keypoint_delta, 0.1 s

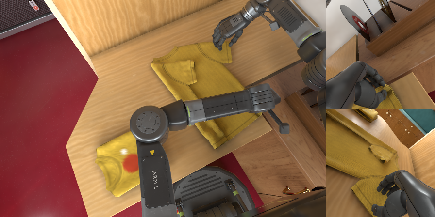R 232 688 519, 0 100 0, -95 0 -31, 31, tips 15 24 125, 21 69 125, 4 70 125, -13 70 122, -27 72 109. L 331 708 244, -4 100 -2, -85 -5 -52, 5, tips 15 -39 123, 21 -58 124, 4 -59 125, -13 -58 121, -27 -57 109. Base. Camera 1532, -3 94 34, 100 3 0

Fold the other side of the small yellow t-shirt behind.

R499510499504499502496499499t500501500i500500500m500500500r500500500l500500500 L497500498502501501510500506t500504501i500500501m500500499r501500500l500499500 B500500500
